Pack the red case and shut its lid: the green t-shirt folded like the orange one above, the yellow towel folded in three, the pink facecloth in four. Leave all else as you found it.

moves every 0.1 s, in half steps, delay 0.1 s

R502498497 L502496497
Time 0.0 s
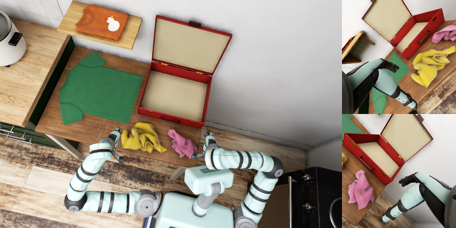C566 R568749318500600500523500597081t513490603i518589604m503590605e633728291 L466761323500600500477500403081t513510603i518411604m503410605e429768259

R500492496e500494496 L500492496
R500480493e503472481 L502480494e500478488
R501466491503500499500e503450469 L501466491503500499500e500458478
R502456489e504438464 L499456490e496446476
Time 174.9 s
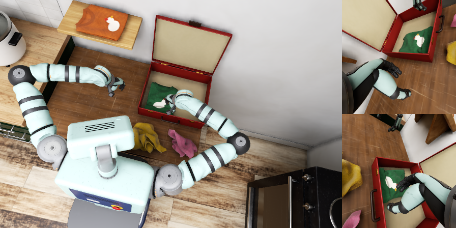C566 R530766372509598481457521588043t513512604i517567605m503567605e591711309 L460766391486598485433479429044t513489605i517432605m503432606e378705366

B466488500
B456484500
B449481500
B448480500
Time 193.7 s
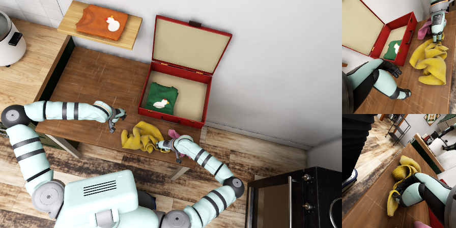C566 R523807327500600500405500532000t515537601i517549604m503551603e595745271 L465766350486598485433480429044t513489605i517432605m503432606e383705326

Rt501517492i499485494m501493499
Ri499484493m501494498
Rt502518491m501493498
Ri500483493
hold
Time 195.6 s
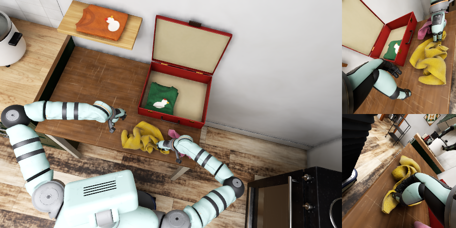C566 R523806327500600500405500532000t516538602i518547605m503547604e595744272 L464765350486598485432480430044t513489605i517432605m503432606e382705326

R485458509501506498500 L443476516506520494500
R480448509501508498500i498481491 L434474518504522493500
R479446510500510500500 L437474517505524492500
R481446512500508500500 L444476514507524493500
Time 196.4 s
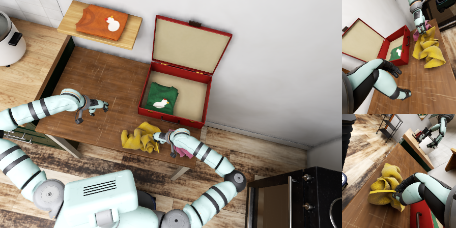C566 R515784333497600502411497545000t516538602i518547605m504545604e593734277 L440756358495600497412494454045t512490605i517432605m503432606e361707309

R474440514505510508500t501523487 L451480514504514493500t500502500i500498500m500498500
R473438516505510508500 L451480514504516493500
R473438516505512508500 L454480513503516492500t500502500
R473438516505512508500 L459482512503514492500
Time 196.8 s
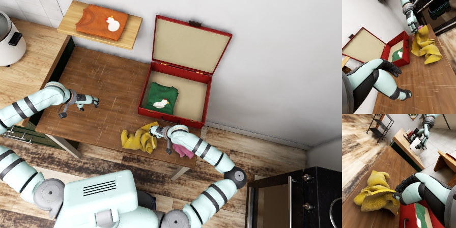C566 R509773337493600505414491551000t516538602i518547605m504545604e592730280 L431752361500600499407500463048t512491605i518430605m503430606e357707304

R473438516505510508500 L463484510504514493500t500502500i500499500m500499500
R474438514505510508500 L467484507504514493500
R474438514505512508500 L470486507503514492500i500498500m500498500
R474438514507512507500 L478488505503514492500
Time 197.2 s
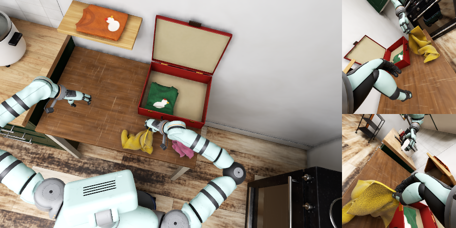C566 R502758341487599509420484558000t516538602i518547605m504545604e588722284 L422749364507600502404507475051t512493605i518429605m503429606e354708300

R477438514507510507500 L485490502502514494500
R478438512507510507500 L488492500502510494500
R478436512507512507500 L491492499502506494500
R478436512507512507500 L491492499502504494500
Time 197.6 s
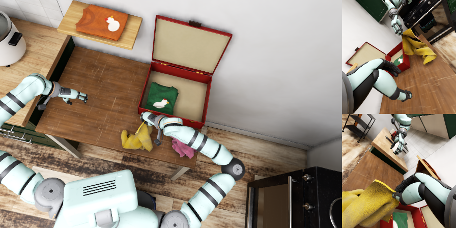C566 R498746345484598515425478563000t516538602i518546605m504545604e586718286 L419748365512599502402512482052t512493605i518428605m503428605e354708300

R479438510507512507500i499481491 L491492499502506494500
R477438509507512507500 L493494500502506494500
R477438509507510507500 L496494500500506496500
R479436510507510507500 L497494498500506496500e498530511
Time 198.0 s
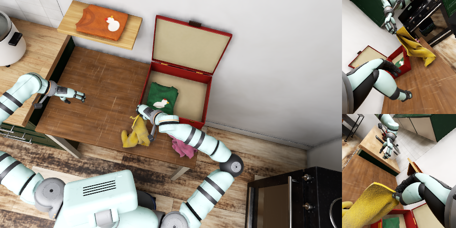C566 R491731348480595522433470569000t516538602i517546605m504545604e581709289 L417747365517598502402517487052t512493605i518428605m503428605e353709299

R481436512510512506500m500493496 L494494498502506494500e495542508
R479436510510512506500 L494496498500504493500e496542510
R477436509507510507500 L497494498500504493500e500534512
R480436509507510507500 L497494498502506494500e500534512
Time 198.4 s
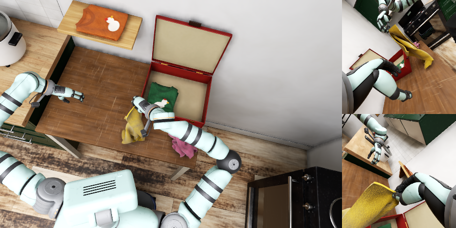C566 R486717352478593529441463572000t516538602i517546605m504545604e575702291 L416746366522597502403522491052t512493605i518428605m503428605e352717300

R481436507507512507500 L497494498502506494500e499534509
R481436507509512508500e473466504 L497496498502506494500e501534510
R480436509510512506500 L499496497502506494500e504532512
R480434509508512505500 L499496497500506493500e506532513
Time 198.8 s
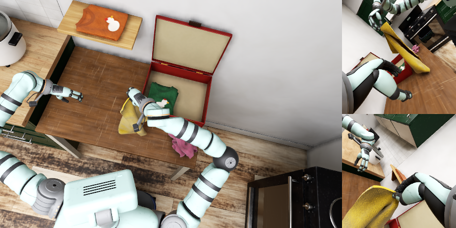C566 R482704355476590537450456574000t516538602i517546605m504545604e570694292 L415746366527596502404527496052t512493605i518428605m503428605e352723302

R484446506506510506500
R493470503 L501498498501502498500
R501490498
R503496495502500501500
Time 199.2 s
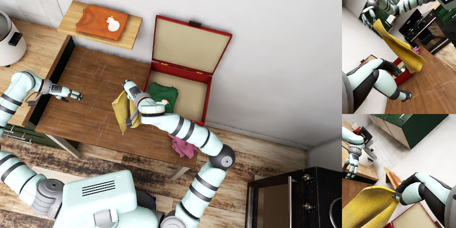C566 R479697356476588540454453575000t516538602i517546605m504545604e566691292 L415746366530596501404530498052t512493605i518428605m503428605e352726302

hold
L500496496
hold
hold
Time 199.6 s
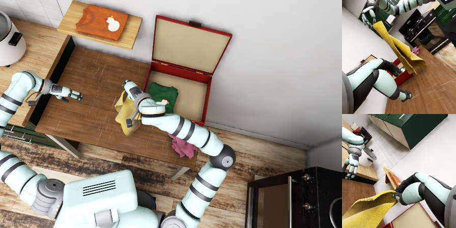C566 R479697356475588540454453575000t516538602i517546605m504545604e566691292 L415746366529596501404529498052t512493605i518428605m503428605e352726302

R504498498 L503496495
R505498496 L505496496
hold
hold
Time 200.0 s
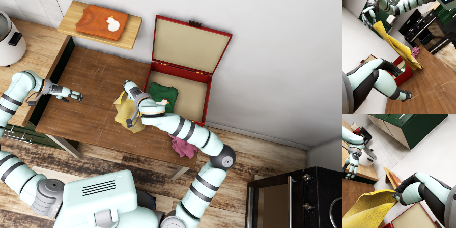C566 R480697356475588540454453575000t516538602i517546605m504545604e567691292 L415746366529596501404529497052t512493605i518428605m503428605e352726302

hold
hold
hold
hold
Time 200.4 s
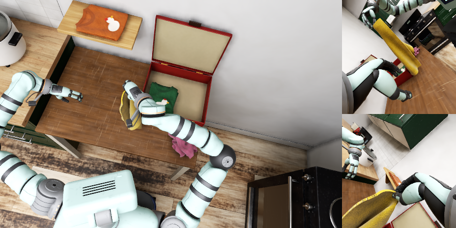C566 R479697356475588540454453575000t516538602i517546605m504545604e567691292 L415746366529596501404529497052t512493605i518428605m503428605e352726302

hold
hold
hold
hold
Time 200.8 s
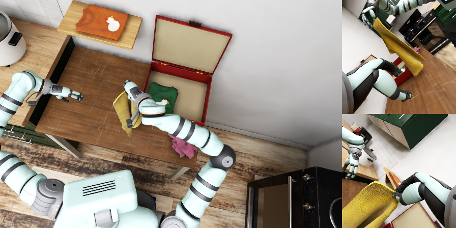C566 R479697356475588540454453575000t516538602i517546605m504545604e567691292 L415746366529596501404529498052t512493605i518428605m503428605e352726302

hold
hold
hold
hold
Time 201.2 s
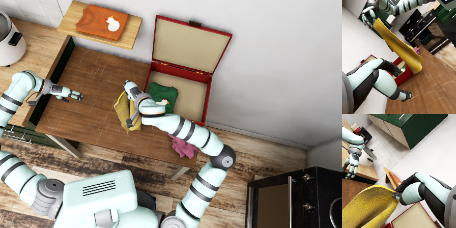C566 R479697356475588540454453575000t516538602i517546605m504545604e567691292 L415746366529596501404529497052t512493605i518428605m503428605e352726302

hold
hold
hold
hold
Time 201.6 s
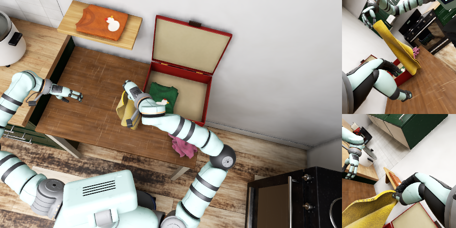C566 R479697356475588540454453575000t516538602i517546605m504545604e567691292 L415746366529596501404529497052t512493605i518428605m503428605e352726302

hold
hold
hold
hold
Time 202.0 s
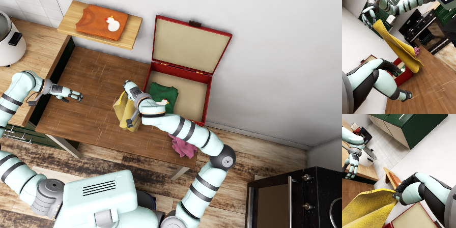C566 R479697356475588540454453575000t516538602i517546605m504545604e567691292 L415746366529596501404529497052t512493605i518428605m503428605e352726302

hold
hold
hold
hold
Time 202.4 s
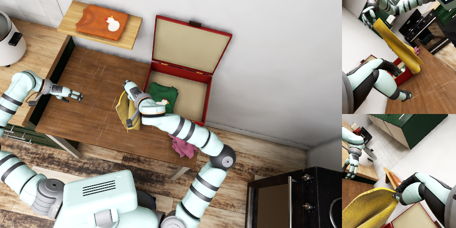C566 R479697356475588540454453575000t516538602i517546605m504545604e567691292 L415746366529596501404529497052t512493605i518428605m503428605e352726302

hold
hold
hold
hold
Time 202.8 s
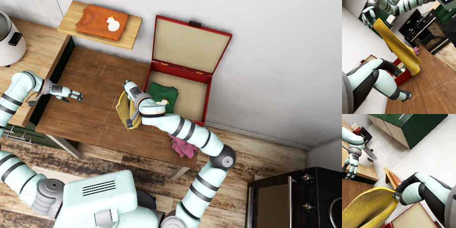C566 R479697356475588540454453575000t516538602i517546605m504545604e567691292 L415746366529596501404529497052t512493605i518428605m503428605e352726302

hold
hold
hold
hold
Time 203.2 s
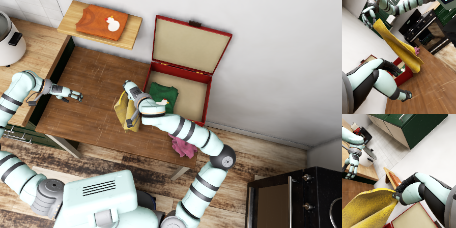C566 R479697356475588540454453575000t516538602i517546605m504545604e567691292 L415746366529596501404529497052t512493605i518428605m503428605e352726302

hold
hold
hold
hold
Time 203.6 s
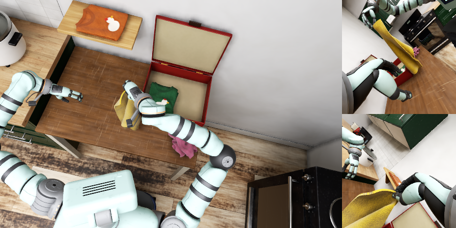C566 R479697356475588540454453575000t516538602i517546605m504545604e567691292 L415746366529596501404529497052t512493605i518428605m503428605e352726302

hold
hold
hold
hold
